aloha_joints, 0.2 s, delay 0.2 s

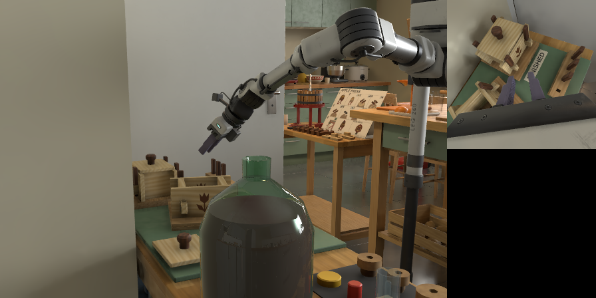R joints -19 105 113 104 118 31 -54, 765 -352 172, 41 -53 -74, -80 -61 -1, 27. Torso joints 647. Base. Camera 1323 931 432, -43 -89 -18, -90 43 -1
[-0.331, 1.832, 1.975, 1.823, 2.054, 0.541, -0.946, 0.25, 0.647, 0.000, 0.000, 0.000]

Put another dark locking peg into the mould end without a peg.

[-0.263, 1.878, 2.060, 1.817, 1.791, 0.345, -0.564, 0.25, 0.647, 0.000, 0.000, 0.000]
